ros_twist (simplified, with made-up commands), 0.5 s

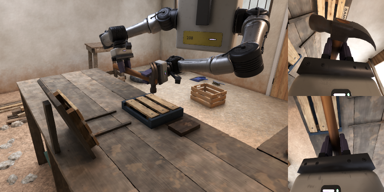R 426 -261 208, 15 33 -93, 94 -35 3, 24. L 479 -110 205, 92 -36 -16, 15 -5 99, 24. Base. Camera 1222 333 493, -78 -48 -40, -52 85 -1

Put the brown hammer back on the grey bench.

right_twist: {linear: {x: 0.000, y: 0.000, z: 0.000}, angular: {x: 0.00, y: 0.00, z: 0.00}}
right_gripper: {position: 0.001}
left_twist: {linear: {x: 0.002, y: -0.001, z: 0.000}, angular: {x: -0.04, y: -0.15, z: -0.01}}
left_gripper: {position: 0.000}
cmd_vel: {linear: {x: 0.001, y: 0.000}, angular: {z: 0.000}}
